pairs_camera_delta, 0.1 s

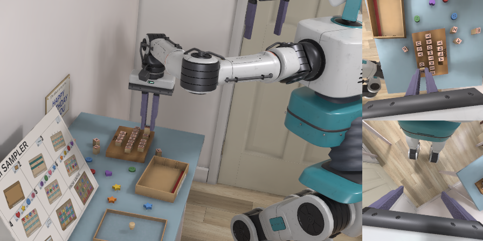R 275 -295 1804, -12 88 45, -80 18 -57, 128. L -101 14 1629, -11 88 45, -98 -16 7, 16. Base. Camera 817, 12 -88 -45

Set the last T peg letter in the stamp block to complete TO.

R: position x=+0 y=+0 z=+0 | L: position x=+0 y=+3 z=+1 rotation rx=+0.1 ry=+0.0 rz=+0.2 grip=-16 | base forward=+0 left=+0 turn_left=+0.0
